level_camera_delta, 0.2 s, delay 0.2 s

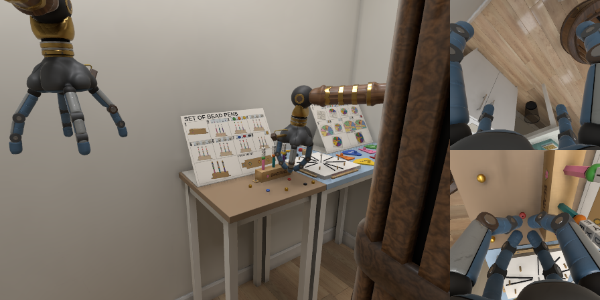R 258 362 974, -7 99 14, 29 -11 95, 19, tips 0 -19 179, 20 0 179, 0 20 179, -20 0 179. L -358 135 587, 0 100 0, 79 0 62, 195, tips 0 110 179, 110 0 179, 0 -110 179, -110 0 179. Base. Camera 1225, -1 28 96, 100 2 0

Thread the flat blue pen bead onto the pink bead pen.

R499534502500500500499i500500500m500500500r500500500 L500500500 B500500500
